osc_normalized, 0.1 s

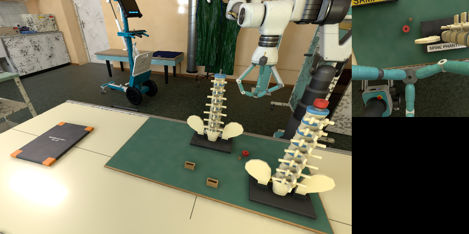R 562 -406 954, 1 1 -100, -61 -79 -1, 18, tips 0 -15 166, 14 8 167, -14 8 167. Base. Camera 1246 -485 1253, -80 -30 -52, -34 94 -1

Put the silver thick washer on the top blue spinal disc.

[0.019, -0.105, 0.121, -0.011, -0.006, -0.170, 0.96, 0.000, 0.000, 0.000, 0.000, 0.000, 0.000, 0.000, 0.000, 0.000, 0.000, 0.000, 0.000]
